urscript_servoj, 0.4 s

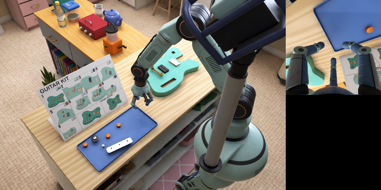R joints -21 30 117 -4 29 -13, 410 159 103, 1 0 -100, 79 61 1, 54, tips 0 -35 146, 30 17 147, -31 18 146. Torso joints 321. Base. Camera -225 743 1105, 49 -47 -74, -68 -73 1
servoj([-0.3684, 0.5322, 2.0364, -0.0615, 0.5009, -0.2330])
rq_move(158)
set_thumb([0.000, -0.035, 0.146])
set_index([0.030, 0.017, 0.147])
set_middle([-0.031, 0.018, 0.146])
set_torso([0.321])
set_base([0.000, 0.000, 0.0000])

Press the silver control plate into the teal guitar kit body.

servoj([-0.5080, 0.5455, 2.0285, -0.0666, 0.5014, -0.6765])
set_thumb([0.000, -0.036, 0.147])
set_index([0.031, 0.017, 0.147])
set_middle([-0.031, 0.019, 0.146])
set_base([0.000, 0.000, -0.0001])
